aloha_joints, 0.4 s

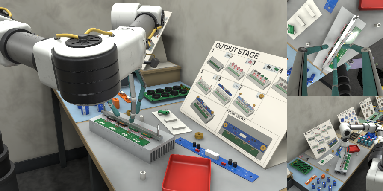R joints 71 83 -57 125 -89 97 31, 381 -328 869, 0 1 -100, -99 -16 0, 56, tips 0 -34 200, 30 17 200, -30 18 200. Torso joints 249. Base. Camera -58 -1003 1246, 55 75 -36, 80 -59 0
[1.240, 1.447, -0.999, 2.176, -1.556, 1.690, 0.549, 0.32, 0.000, -0.034, 0.200, 0.030, 0.017, 0.200, -0.030, 0.018, 0.200, 0.249, 0.000, 0.000, 0.000]

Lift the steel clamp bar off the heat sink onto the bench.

[1.213, 1.443, -1.016, 2.175, -1.586, 1.666, 0.548, 0.32, 0.000, -0.034, 0.200, 0.030, 0.017, 0.200, -0.030, 0.018, 0.200, 0.249, 0.000, 0.000, 0.000]
